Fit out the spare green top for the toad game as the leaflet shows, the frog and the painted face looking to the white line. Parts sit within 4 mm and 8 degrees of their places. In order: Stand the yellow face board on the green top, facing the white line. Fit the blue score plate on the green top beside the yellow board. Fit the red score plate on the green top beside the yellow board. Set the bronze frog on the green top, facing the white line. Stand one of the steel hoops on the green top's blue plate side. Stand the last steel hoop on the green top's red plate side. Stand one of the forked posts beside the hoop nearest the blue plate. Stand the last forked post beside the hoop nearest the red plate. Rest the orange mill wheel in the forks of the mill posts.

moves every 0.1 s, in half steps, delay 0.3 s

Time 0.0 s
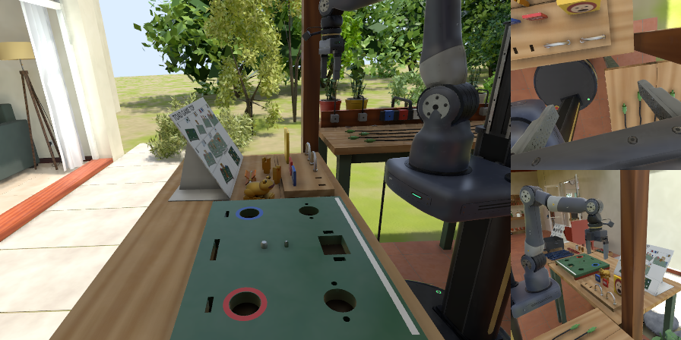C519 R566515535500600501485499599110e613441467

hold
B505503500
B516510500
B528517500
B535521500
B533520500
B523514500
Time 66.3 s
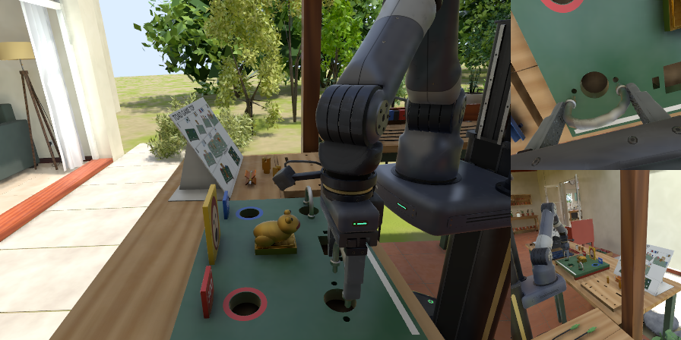C519 R528574342500600500499500600081e570462392

hold
hold
R501500503
R501502503
R501504503
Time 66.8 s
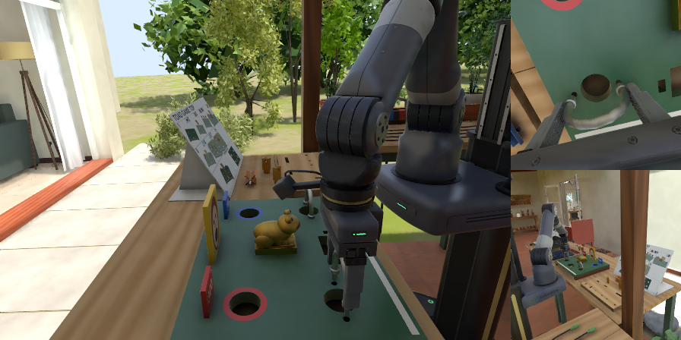C519 R528576342500600500500500600081e569463392

R501506503499500502500
R501508503
R501510503
R501512503
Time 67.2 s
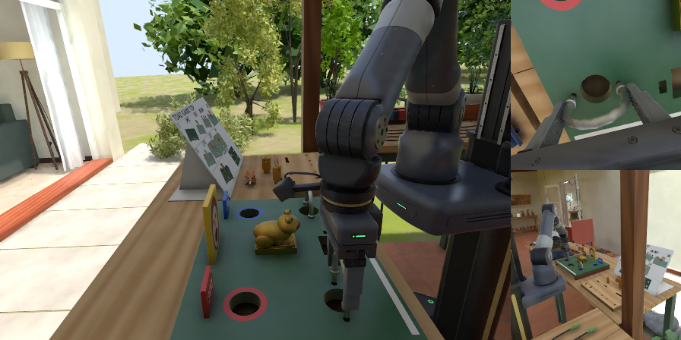C519 R527577342499600499500501600081e569463392

R502514501
R502522501
R501526503
R501526503
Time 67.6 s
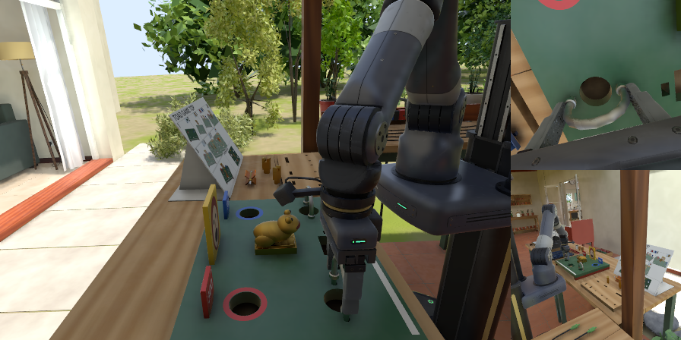C519 R528579342499600499500501600081e569464391

R501528503
hold
hold
R501508503
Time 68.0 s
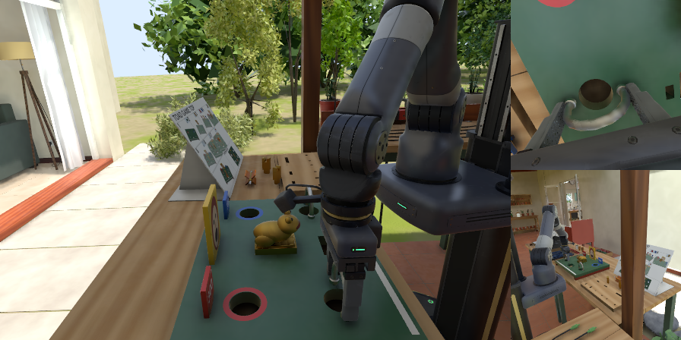C519 R528582342499600499500501600081e568465389

R501502503500500500513
R501500503
hold
hold
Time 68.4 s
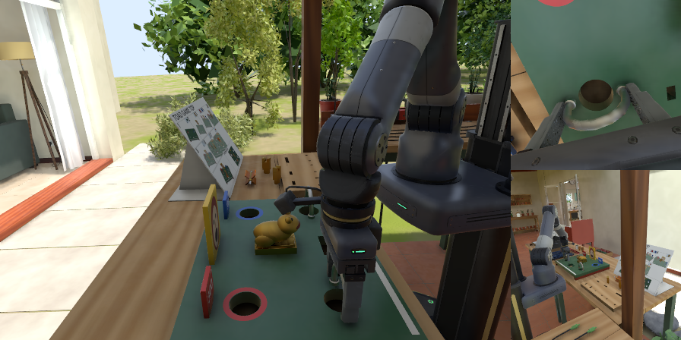C519 R528582342499600500500500600082e568465390

R501496503
R501482503
R501466503
R502440501
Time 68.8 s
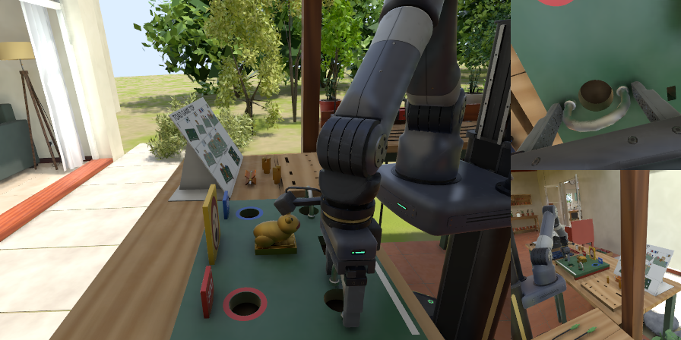C519 R528582342499600500500500600094e568465390

R500422504
R499428518500502500500
R496444539500504500494
R492464569500504500500
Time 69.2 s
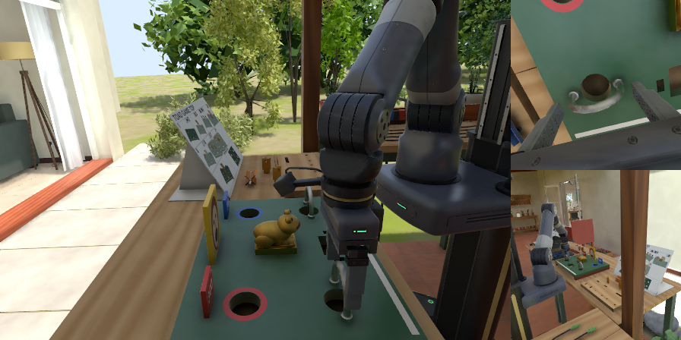C519 R528570342499600500500500600094e571460394

R487478597500506500491
R485488609501508498500
R485496609501508498496
R485502609500508500500
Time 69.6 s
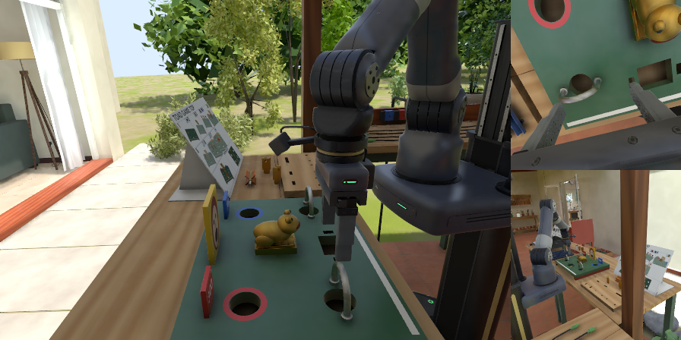C519 R526562357499600499503501600085e575453405

R485502609500508500496
R486502610500508500500
R484502611500508500496
R485502609502508501500
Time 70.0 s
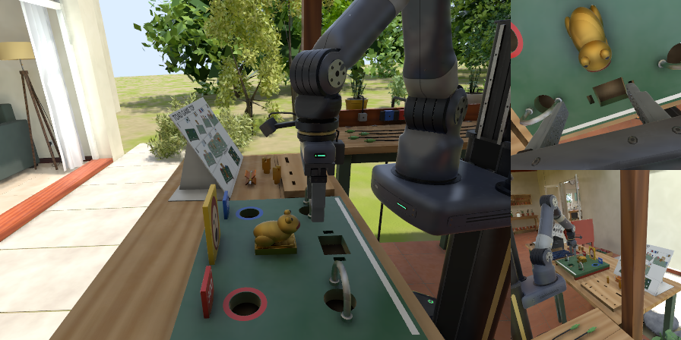C519 R523561377499600499509501600077e576449414

R485502609502506501496
R485502609502506501500
R484502611501508498496
R484502611501508498500
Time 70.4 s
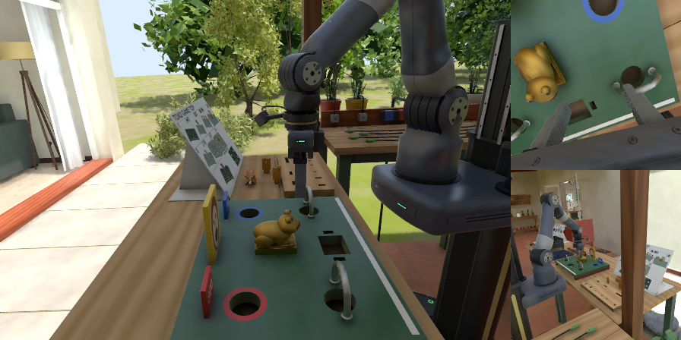C519 R520562404499600499515501599069e577446427

R484502611502508501496
R484504611502508501500
R485504609502508501496
R483502608503508499500
